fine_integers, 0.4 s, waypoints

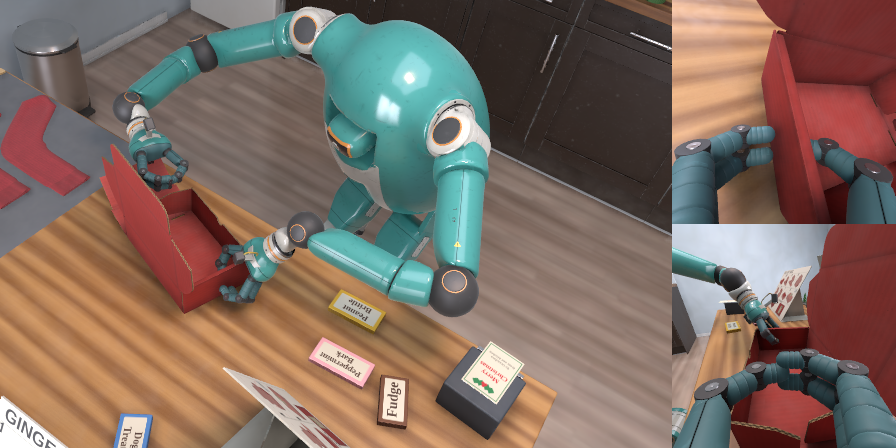R 540 -119 127, 12 98 -18, 99 -11 6, 0, tips 0 -4 127, 12 1 129, -12 1 129. L 551 98 28, 56 -39 -73, -24 -92 31, 19, tips 0 19 129, 12 -17 131, -12 -18 130. Base. Camera 1001 817 1128, -50 -48 -72, -77 63 12
53986,-11932,12709,-14061,-13285,-12379,0,0,-363,12734,1152,123,12898,-1152,62,12866,55063,9762,2806,26129,-1815,8809,1902,0,1879,12945,1151,-1669,13053,-1152,-1796,13012,0,0,0

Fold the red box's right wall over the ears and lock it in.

53259,-16536,13675,-17209,-11371,-11008,0,0,40,12432,1151,-276,12698,-1152,-246,12656,54899,10047,2523,29411,-580,7235,815,0,1362,12951,1151,-893,13053,-1152,-1176,13010,-2,3,1
